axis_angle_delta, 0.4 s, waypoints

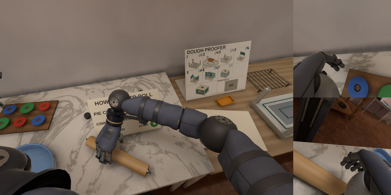R 276 204 87, 0 0 -100, -99 13 0, 71, tips 15 4 124, 21 90 125, 4 90 125, -12 91 122, -27 92 108. L 313 873 89, 0 0 -100, -36 -93 0, 71, tips 15 -4 125, 24 -90 126, 6 -90 125, -10 -40 66, -22 -39 60. Base. Camera 123 24 656, 61 20 -77, 31 -95 0

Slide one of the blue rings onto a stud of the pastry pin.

right position: 0.0 0.0 -4.5; rotation: 0.42 -0.61 0.67 0.1; thumb: 0.0 0.0 -0.1; middle: 0.0 0.0 0.0; ring: 0.0 0.0 0.0; little: 0.0 0.0 0.0
left position: 0.0 -0.2 -4.4; gripper: 7.1; thumb: 0.0 0.0 0.0; middle: 0.0 0.0 0.0; ring: 0.0 -0.1 0.0; little: 0.0 0.1 0.0
base: 0.0 0.0 0.0
